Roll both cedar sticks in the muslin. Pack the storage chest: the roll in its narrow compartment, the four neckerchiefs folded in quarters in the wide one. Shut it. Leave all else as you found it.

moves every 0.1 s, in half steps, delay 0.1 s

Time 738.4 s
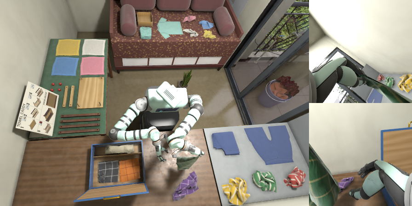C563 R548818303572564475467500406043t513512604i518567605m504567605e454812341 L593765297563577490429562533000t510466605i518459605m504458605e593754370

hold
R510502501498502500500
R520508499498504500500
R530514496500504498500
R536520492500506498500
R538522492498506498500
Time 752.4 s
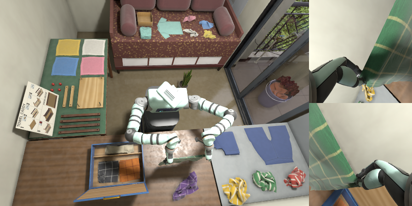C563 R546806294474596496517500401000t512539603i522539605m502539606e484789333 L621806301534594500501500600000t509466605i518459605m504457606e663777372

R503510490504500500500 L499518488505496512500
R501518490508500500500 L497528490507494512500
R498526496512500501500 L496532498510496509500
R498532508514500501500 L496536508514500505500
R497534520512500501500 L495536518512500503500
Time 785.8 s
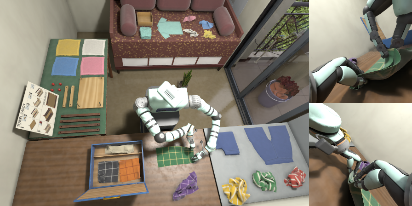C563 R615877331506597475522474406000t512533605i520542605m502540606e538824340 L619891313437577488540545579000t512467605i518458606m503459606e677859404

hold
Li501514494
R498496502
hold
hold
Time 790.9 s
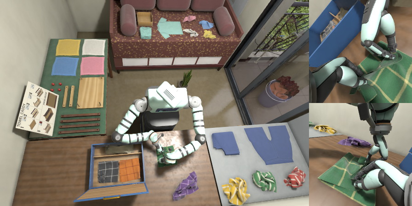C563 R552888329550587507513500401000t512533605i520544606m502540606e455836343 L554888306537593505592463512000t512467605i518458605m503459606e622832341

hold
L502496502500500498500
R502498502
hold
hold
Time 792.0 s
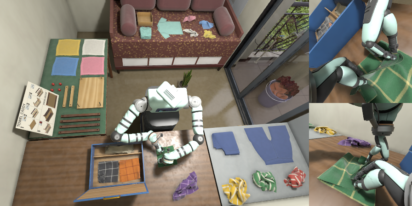C563 R552888329553585507513500401000t512533605i520544606m502540606e454837344 L553889305544590506589456512000t512467605i518458605m503459606e618831341

R498500504500500496500 L494498500501500486500
R498500504500498494500 L494496498503500488500
R498500504502498494500 L492496500503502488500
R498500504502500494500 L492498500501502488500
R498500506500500496500 L494498498501500488500
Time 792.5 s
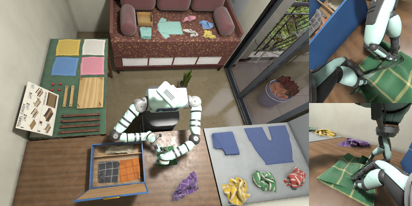C563 R551889329557582508513500401000t512533605i520544606m502540606e450837347 L551889305555583507582444510000t512467605i518458605m503460606e607829340

hold
hold
R504498504
hold
L502496500
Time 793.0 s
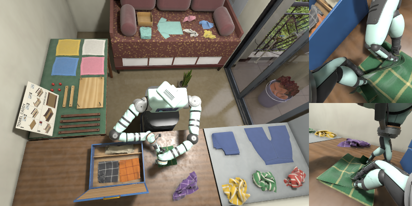C563 R550889329558581507513500401000t512533605i520545606m502540606e450838348 L550889305558581508580442510000t513467605i518458605m503460606e605828340

Lt502479492
Rt502513495i497493497m502498498 Lt501486495i499507497m501501498
R502498504t501498499i499505500m501509500 L500496500t501501498i500492501m500490499
R500498504500500502500t500486499i499514500m501520501 L500496498t500513499i500484500m500483500
R500498504500500504500t500483500i499516500m501516500 L500496500t500516499i500483499m500485500
R500496502500500504500i499513499m502515499 L500496502t500514500i500487499m500488500
R500496500t500494500i499505499m501506499 L500496502t500507500i500494500
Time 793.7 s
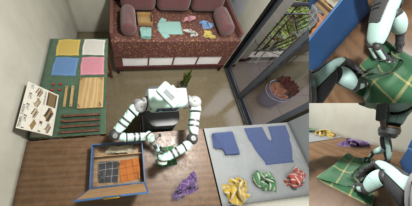C563 R550889329557582507513500401020t513524604i519556606m503556606e450837347 L550889304558581508580442511018t513476604i517445606m503445605e604828341

R500496500500500502500 Lt500502500
Ri500499500m499500500
hold
Rm500499500
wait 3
R504496502 L504496502
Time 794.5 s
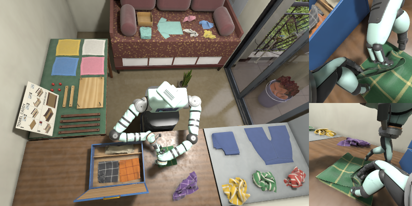C563 R550889329556583508513500401031t513518604i518561605m504561605e450837347 L550889304558581508580442510031t513482604i517439606m503439605e604828341

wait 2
R502498502
hold
R498496502 L500496502
R494494502 L494496500500500504500
R488492501 L484494495497500510500
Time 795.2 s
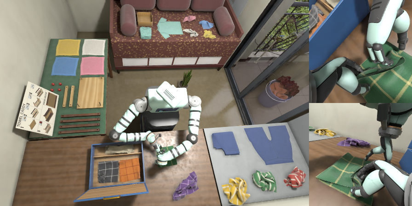C563 R549888329556583508513500401031t513518604i518561605m504561605e450836347 L549889304557582508581442510031t513482604i517439606m503439605e603828341

R480492503 L478494493497500514500
R474490503 L474492493497500516500
R474490501e477474511 L472492490497500518500
R476488501500498502500 L474490491497500518500
R480482501 L480486491497500518500
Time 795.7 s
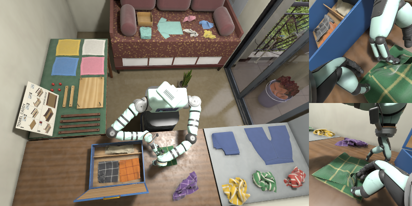C563 R543887329556583508513500401031t513518604i518561605m504561605e445832350 L542888301546589506588454512031t513482604i517439606m503439605e602830341

R486474501498496504500 L486478493497498516500
R492470502498492508500 L492472496497498514500
R496466500499490510500 L496468496497496514500
R498464500499490510500 L498466496499496514500
R498466500497490510500 L504466496499496514500
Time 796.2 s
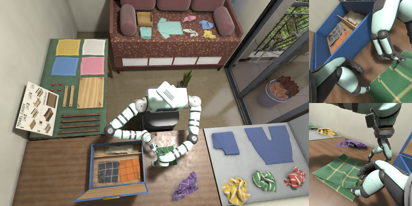C563 R539879329549587510520500402030t513518604i518561605m504561605e442821351 L538881298531595505594468515031t513482604i517439606m503439605e606829340

R498472498497488510500 L512470499497496512500
R502476496498486508500 L520474501498494508500
R504480494498486506500 L526478501498492506500e536490498
R504484492496486506500 L530480502498492506500
R504484494496486506500 L532480504500492506500
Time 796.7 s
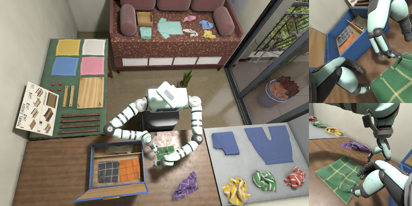C563 R539873327541590513532499405030t513518604i518561605m504561605e442814350 L543875298523597504595476521031t513482604i517439606m503439605e616827340

R504484494498486506500 L532480504500492506500
R504484492498486508500 L532480502498490506500
R506484494496486508500 L532480502498490506500
R506484494496486506500e512474493 L532480504500492506500
R504484492498486506500e508474494 L532482504500492506500
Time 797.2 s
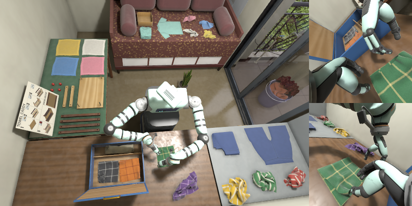C563 R540870325534593515544499410030t513518604i518561605m504561605e444809349 L551871298518598504594482529031t513482604i517439606m503439605e625826340

R504484494498486506500e510480495 L532480504498492506500
R506484494496486506500 L532480502498492506500
R506484494496486506500 L534480502500492506500
R504484494498486506500 L534482502500492506500
R504484492498486508500 L532480502498492506500
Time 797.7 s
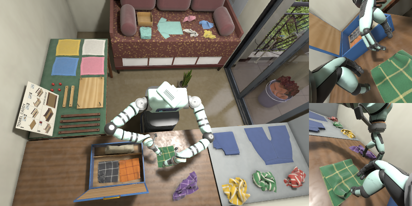C563 R541867323527595517556499417030t513518604i518561605m504561605e446803348 L559866298512599504592488537031t513482604i517439606m503439605e636825343

R504484494496486506500 L528482504498492506500
R504486496498490504500 L524486503500494506500
R502490498498492504500 L518488503500496504500
R502492498 L512490503500496502500
R502494500500498502500 L508492502
